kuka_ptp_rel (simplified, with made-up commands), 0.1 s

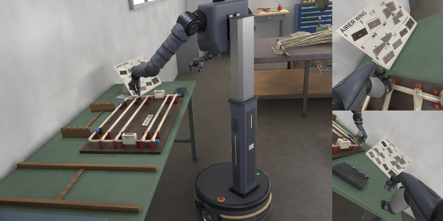R joints 49 57 -88 92 36 -2 29, 542 -216 939, 26 22 -94, 72 60 34, 31, tips 15 24 124, 23 70 125, 6 70 125, -10 40 66, -21 39 60. L joints 32 32 -38 65 46 -42 6, 628 276 884, -1 -9 -100, -98 17 0, 0, tips 15 -39 124, 21 -55 125, 4 -52 124, -10 -40 66, -22 -39 60. Torso joints 880. Base. Camera -1193 1333 1562, 76 -54 -37, -61 -79 -11

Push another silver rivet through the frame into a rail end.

R: GRIP(31.8)
L: PTP_REL {A1 0.00, A2 -0.06, A3 -0.01, A4 -0.12, A5 0.01, A6 0.08, A7 -0.06}
L: GRIP(0.1)
